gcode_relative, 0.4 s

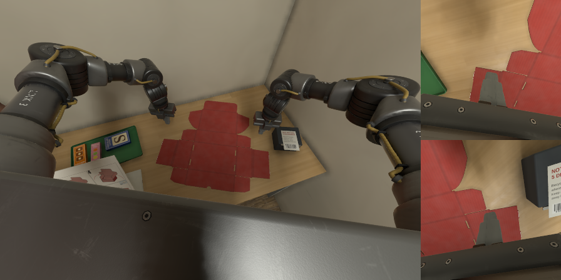R 568 -181 908, 0 0 -100, -1 -100 0, 0. L 566 292 907, 0 0 -100, 0 -100 0, 0. Base. Head 8 60. Camera 116 9 1564, 49 7 -87, 14 -99 0

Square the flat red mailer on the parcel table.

T1 G91 G1 X0.2 Y-0.5 Z-15.6 A0.0 B0.0 C0.0 S0.5
T2 G91 G1 X1.2 Y-6.5 Z-14.6
